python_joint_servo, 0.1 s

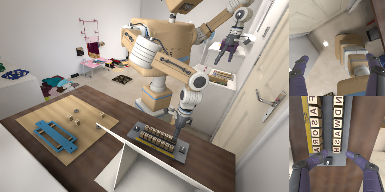R joints 94 22 -111 79 -70 7 28, 437 -226 803, -3 2 -100, -49 87 3, 39, tips 0 -28 146, 0 27 146. L joints 149 27 -112 118 -71 47 -91, 308 202 1089, 0 0 -100, 0 -100 0, 126, tips 0 75 146, 0 -74 147. Torso joints 463. Base. Camera 693 -632 1292, -68 50 -54, 54 84 10
right.servo_j([1.632, 0.389, -1.936, 1.388, -1.225, 0.122, 0.493])
right.gripper.move(0.039)
right.move_thumb(0.000, -0.028, 0.146)
right.move_index(0.000, 0.027, 0.146)
left.servo_j([2.599, 0.465, -1.957, 2.061, -1.234, 0.815, -1.580])
left.gripper.move(0.126)
left.move_thumb(0.000, 0.075, 0.146)
left.move_index(0.000, -0.074, 0.147)
torso.move(0.463)
base.move(0.000, 0.000, 0.000)

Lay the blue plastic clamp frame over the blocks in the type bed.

right.servo_j([1.639, 0.412, -1.939, 1.451, -1.231, 0.093, 0.537])
right.gripper.move(0.067)
right.move_thumb(0.000, -0.046, 0.146)
right.move_index(0.000, 0.045, 0.146)
